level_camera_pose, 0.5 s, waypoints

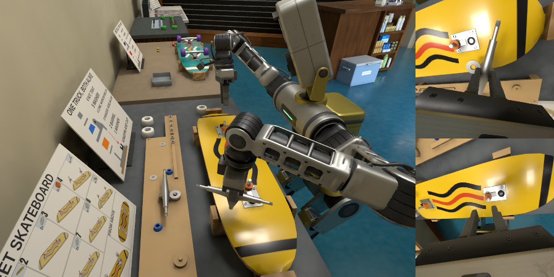R 61 438 906, 4 97 -25, -15 26 95, 31. L 62 482 476, -3 98 18, -27 16 -95, 20. Base. Camera 645, 0 56 83, 100 1 0
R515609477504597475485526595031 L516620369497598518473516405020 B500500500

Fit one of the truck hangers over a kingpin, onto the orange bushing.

R515609477504597475484525595031 L530619380496596526515526405000
